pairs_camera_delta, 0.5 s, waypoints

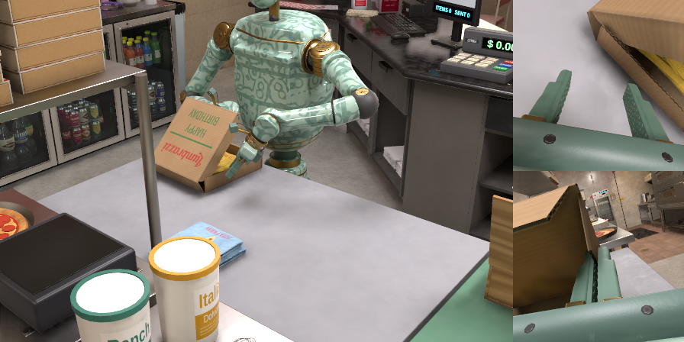R -256 -193 2250, -73 12 -67, -68 -25 69, 2. L -80 -3 2024, -58 69 43, 16 -43 89, 58. Base. Camera 1810, -1 -90 -43

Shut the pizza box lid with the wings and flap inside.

R: position x=+0 y=+0 z=+0 rotation rx=-0.4 ry=-0.1 rz=+0.2 grip=-2 | L: position x=-24 y=+4 z=-15 rotation rx=+1.9 ry=+20.9 rz=+2.0 grip=+5 | base forward=+0 left=+0 turn_left=+0.0
